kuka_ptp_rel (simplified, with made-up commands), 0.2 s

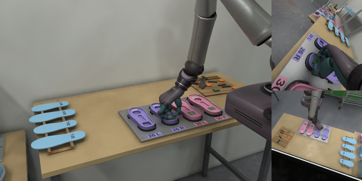R joints -44 48 -21 121 -79 -47 27, 350 254 25, 0 0 -100, 0 100 0, 15, tips 17 26 106, 18 67 108, 6 44 64, -10 43 57, -22 41 52. Torso joints 750. Base. Camera -457 739 555, 85 -35 -40, -38 -92 -1

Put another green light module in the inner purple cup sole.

GRIP(20.4)
SET_thumb({thumb_x 0.0, thumb_y -3.0, thumb_z 0.2})
SET_index({index_x -0.1, index_y 3.7, index_z -0.1})
